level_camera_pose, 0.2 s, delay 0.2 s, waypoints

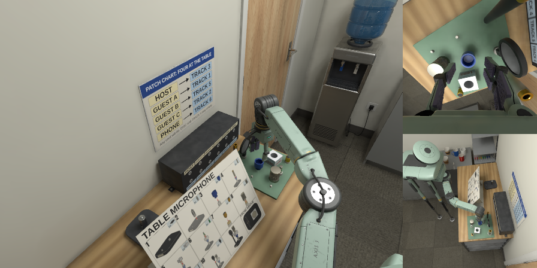R 211 721 724, 0 100 0, -42 0 91, 60. Base. Camera 828, -4 64 77, 100 6 0
R553680431500600500458500591060 B500500500

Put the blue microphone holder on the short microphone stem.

R553681431500600500458500591060
